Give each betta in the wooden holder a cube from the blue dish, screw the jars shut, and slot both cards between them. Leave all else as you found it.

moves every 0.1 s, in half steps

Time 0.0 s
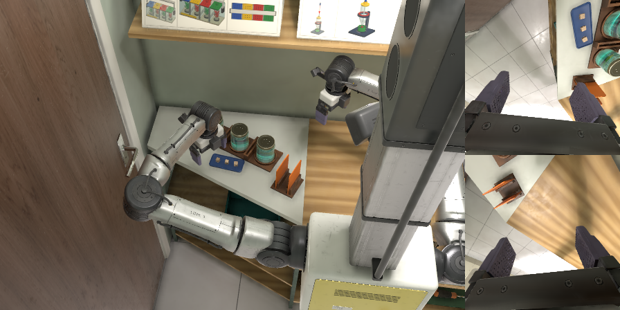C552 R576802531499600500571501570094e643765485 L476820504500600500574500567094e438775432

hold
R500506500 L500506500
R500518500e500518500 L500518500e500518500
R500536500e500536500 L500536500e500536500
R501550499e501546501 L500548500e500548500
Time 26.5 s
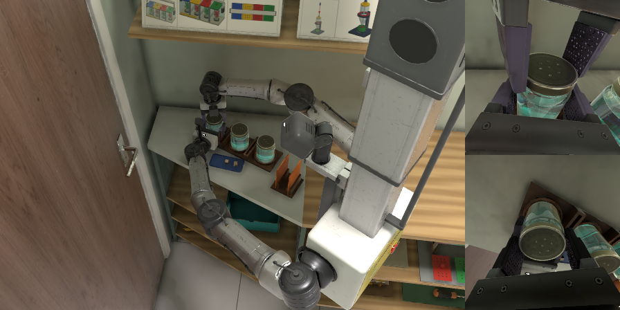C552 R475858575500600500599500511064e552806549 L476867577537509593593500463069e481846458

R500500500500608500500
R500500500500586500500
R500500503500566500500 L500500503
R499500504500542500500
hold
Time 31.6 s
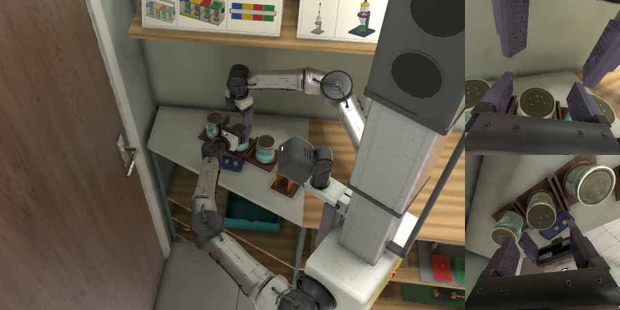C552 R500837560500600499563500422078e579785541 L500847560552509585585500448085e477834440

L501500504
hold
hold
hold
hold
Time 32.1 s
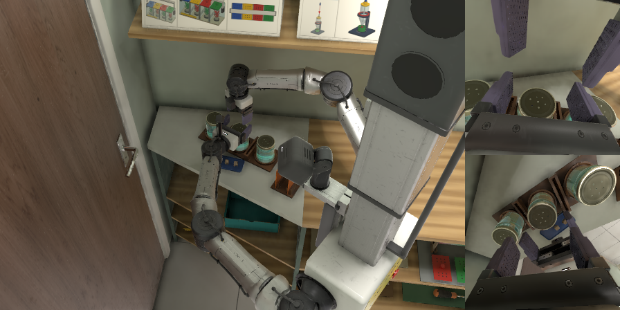C552 R500836561500600500563500422078e579785541 L500847560552509585585500448085e477834440

R500508500 L503510503
R500520500 L504522507
R500538500 L505538509
R500554500 L504550507
R500564497 L503558503
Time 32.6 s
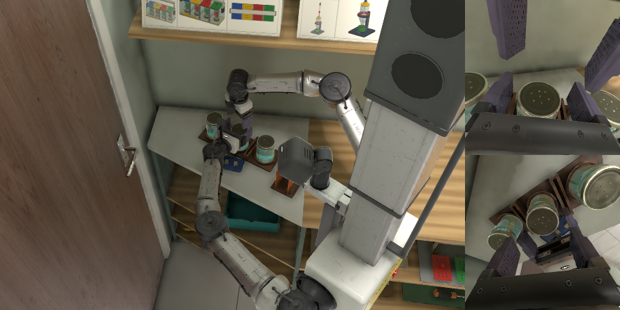C552 R500844560500600500563500422078e579788542 L501855562552509585585500448085e481839442

R501564499 L500560500
R500556500 L500552500
R500542500 L501536501500500500460
R500528500 L499520501500498500460
R499518501 L499512501500500500460
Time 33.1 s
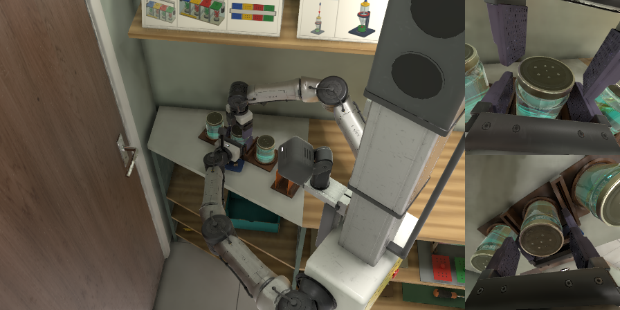C552 R500857560500600499563500422078e578794544 L501866562552509585586500448083e485846443

R499510501 L500506500500500500460
R500504500 L500500500500500500460
L500500500500500500490
R500500500500500500460 L500500500500500500490
R500500500500500500460 L500500500500500500490
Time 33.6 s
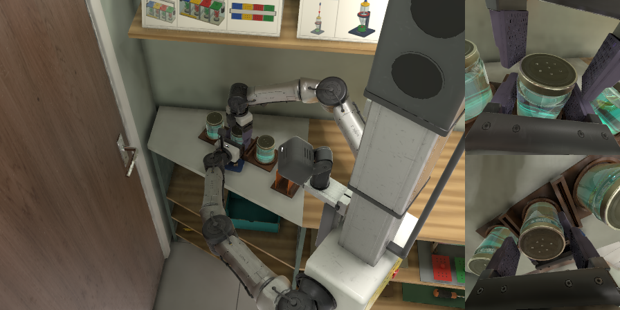C552 R500858560500600500563500422078e578794544 L500867562552509585586500448070e486847443

R500500500500500500460
hold
R500500500500500500460
R500500500500500500490 L500500500
R500500500500500500490
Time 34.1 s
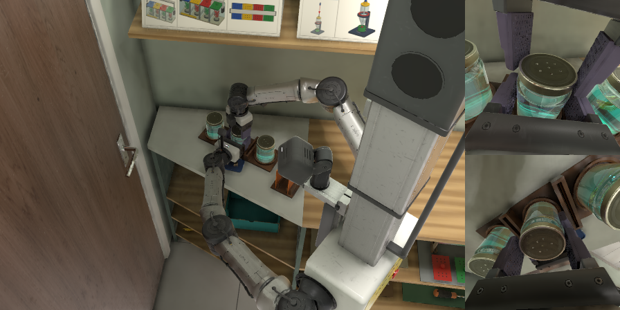C552 R500858560500600500563500422065e578795544 L501867562552509585585500448070e486847443

R500500500500500500490
hold
hold
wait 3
R500500500500482500500
R500500500500460500500
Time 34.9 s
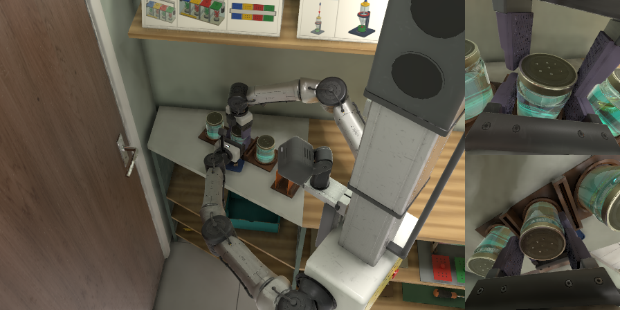C552 R499858561500600499567500425065e578795544 L500867562549509587587500451070e485847443

R500500497500426500500
R500498497501396501500
R500498497501378501500
R500498497500376500500e504510504
R499498499500380500500
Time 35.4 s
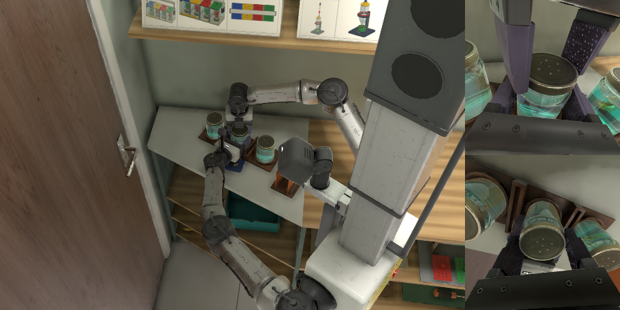C552 R500858560500600500599500511065e579798545 L501867562552508585586500448070e486847443

R499498499501382501500
R500500500500386503500
R500500500499396501500
R499500499500416500500
R500500500500440500500e500500500
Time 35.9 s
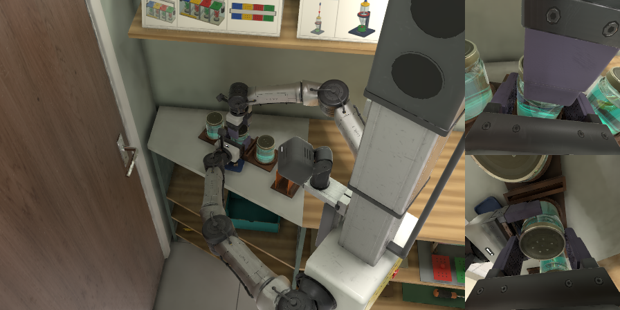C552 R500858560500600500552500585065e579801547 L500867562552509585586500448070e486847443

R500500500500468500500
hold
R500502500500498500500
hold
R500500500
hold
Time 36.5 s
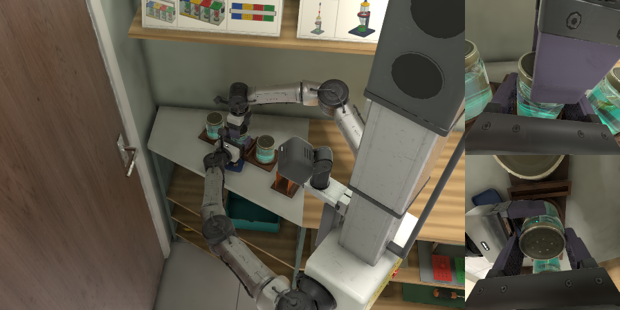C552 R500858560500600500544500590065e579801547 L500867562552509585586500448070e486847443

R500496500
R500492500 L500500500500500500515
R500482500
R501472499
R503460497 L499498496499500501500
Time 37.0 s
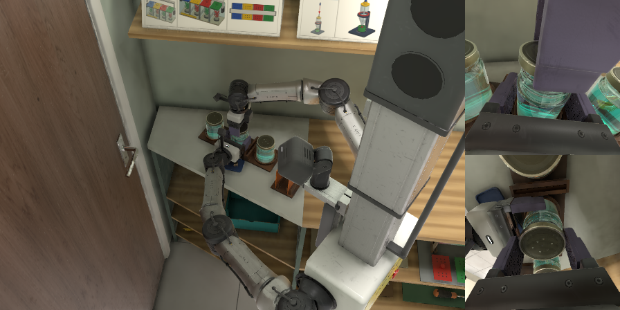C552 R500853560500600500544500590065e580799546 L501867562552509585586500448077e486847443

R506454494 L496498490497500503500
R520458483 L485496478493500504500
R539470468 L475494466489500508500
R558482453 L471492456484500510500
R568492443 L473494451480498511460
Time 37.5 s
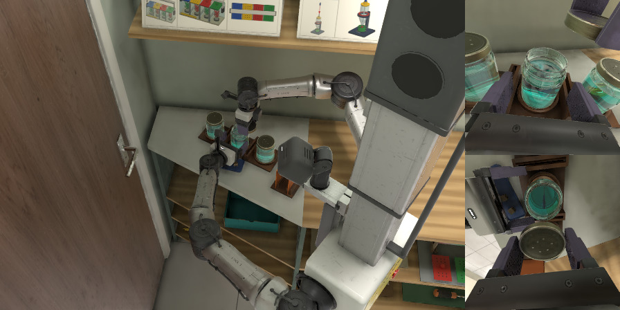C552 R509845553500600501544500590065e589794548 L495865554550520584586500449085e475841436

R573498441e573484510 L475498457477494511460
R573498441 L479502464476490512460
R572498442 L484506471474488514500
R568498446 L485508476473486515500
R552498459 L486510477471486514460
